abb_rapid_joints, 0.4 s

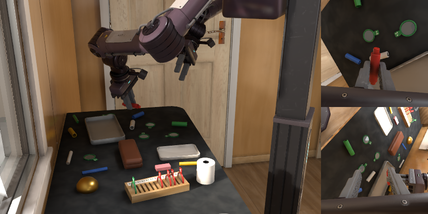R joints 47 52 -87 120 -34 -10 135, 314 12 1011, 0 71 -71, 0 71 71, 50. L joints 23 43 -38 88 -73 -19 105, 433 180 924, 0 -41 -91, 0 91 -41, 16. Torso joints 916. Base. Camera -238 1226 1365, 44 -83 -34, -89 -46 -1
T_ROB_R: MoveAbsJ [46.9,52.3,-86.8,120.1,-34.5,-9.7,134.7], vmax, fine, tool0;
T_ROB_R: g_MoveTo 49.9;
T_ROB_L: MoveAbsJ [23.0,43.3,-37.9,87.9,-73.4,-18.7,105.2], vmax, fine, tool0;
T_ROB_L: g_MoveTo 16.1;
Set_torso [915.6];
Set_base [0.0,0.0,0.0];

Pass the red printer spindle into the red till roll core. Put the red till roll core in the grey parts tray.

T_ROB_R: MoveAbsJ [47.3,54.6,-86.4,121.3,-34.9,-8.3,134.6], vmax, fine, tool0;
T_ROB_L: MoveAbsJ [37.2,38.4,-49.5,75.0,-76.0,-29.4,106.3], vmax, fine, tool0;
T_ROB_L: g_MoveTo 0.0;
Set_base [0.0,-0.1,0.0];
